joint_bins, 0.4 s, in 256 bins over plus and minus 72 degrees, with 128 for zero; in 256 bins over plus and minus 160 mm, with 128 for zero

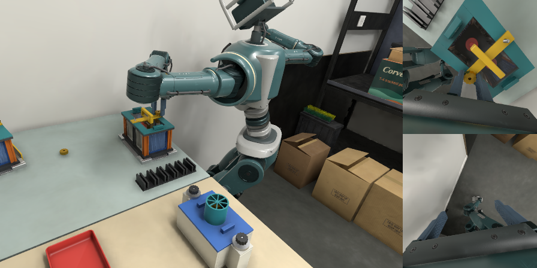R joints 89 143 -67 137 -73 104 -104, 101 -469 217, 0 0 -100, -98 -18 0, 110. L joints 103 65 -99 136 -85 88 -19, 312 226 144, 0 0 -100, 100 0 0, 27. Torso joints 378. Base. Camera -187 1073 613, 30 -82 -49, -91 -39 11

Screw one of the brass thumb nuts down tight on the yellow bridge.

128 128 127 128 127 128 128 255 125 128 131 129 127 129 48 0 129 128 128 128
